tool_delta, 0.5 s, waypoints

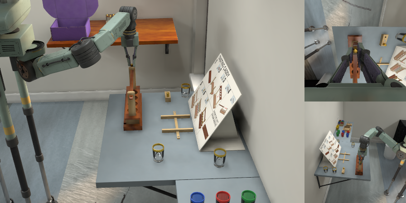R -121 734 1697, 2 100 0, 100 -2 3, 11. Base. Camera 942, -1 49 87, 100 2 0

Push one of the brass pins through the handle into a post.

R500500501500500500515
